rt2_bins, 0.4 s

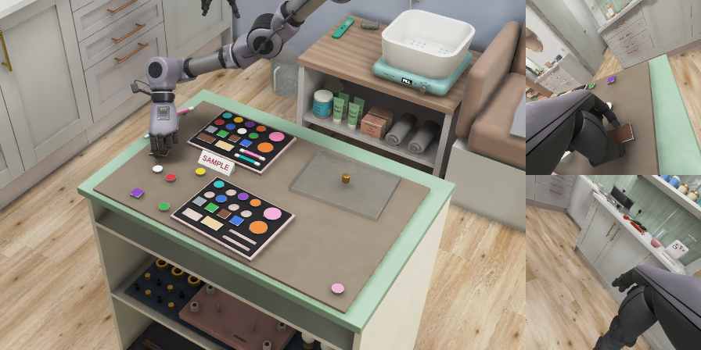R 544 -327 104, 0 0 -100, 100 0 0, 96, tips 15 -12 123, 26 105 124, 5 106 125, -16 106 122, -40 102 103. L 533 352 24, 0 0 -100, 25 -97 0, 12, tips 15 -27 124, 22 -65 126, 5 -43 72, -11 -40 63, -27 -38 57. Base. Camera -82 1749 1222, 17 -74 -65, -97 -23 0

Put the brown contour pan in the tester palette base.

0 128 128 128 128 128 128 0 128 128 128 128 128 128 128 128 128 128 128 128 128 128 128 124 134 148 128 126 126 255 128 128 128 128 128 128 128 128 124 128 128 125 128 128 126 128 128 128
